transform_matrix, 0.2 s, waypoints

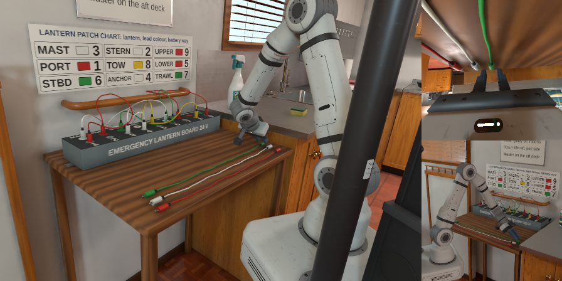R 542 -68 32, 37 -66 -65, 87 49 0, 23. Base. Camera -376 521 392, 87 -35 -33, -35 -93 6
matrix: -0.323 0.869 0.375 0.542 0.561 0.495 -0.664 -0.068 -0.762 -0.004 -0.647 0.032; gripper: 0.023
base: 0.000 0.000 0.000

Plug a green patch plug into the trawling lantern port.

matrix: -0.322 0.869 0.376 0.545 0.560 0.495 -0.664 -0.074 -0.763 -0.003 -0.646 0.019
